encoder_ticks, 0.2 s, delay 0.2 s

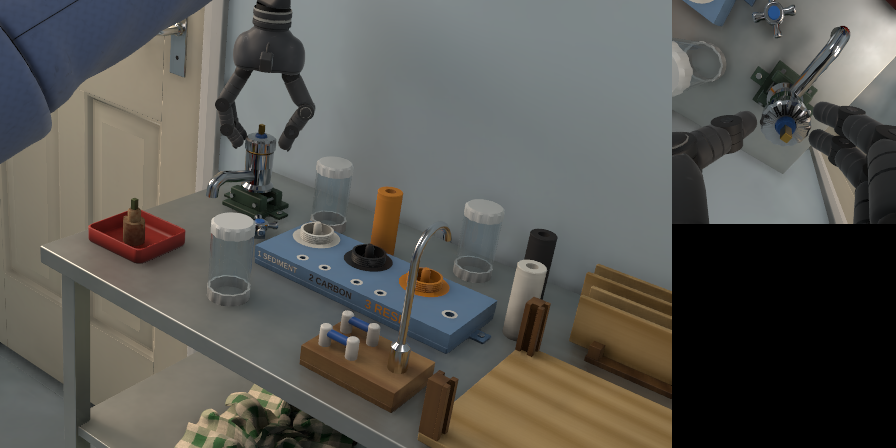R joints 117 8 -123 76 -68 32 35, 895 17 942, 0 0 -100, -53 85 0, 53, tips 0 -39 176, 15 38 178, -15 37 178. Torso joints 558. Camera -181 -831 1425, 77 49 -42, 58 -81 11
3378,2137,653,2912,1270,2416,2444,53,0,-39,176,15,38,178,-15,37,178,558

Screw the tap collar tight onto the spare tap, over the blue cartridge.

3429,2107,554,2934,1386,2478,1949,54,0,-39,176,15,37,178,-15,37,178,558
